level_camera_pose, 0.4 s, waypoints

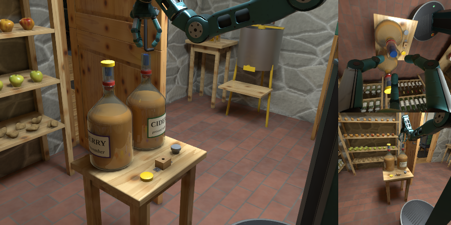R -88 226 1220, 5 98 -19, 48 -19 -85, 54, tips 0 -36 153, 30 18 153, -30 17 152. Base. Camera 656, 1 39 92, 100 -3 0
R478557555505598481548481415054t500500500i500500500m500500500 B500500500

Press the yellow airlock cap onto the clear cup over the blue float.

R475566535473596505557520421063t500496500i504503500m496502500
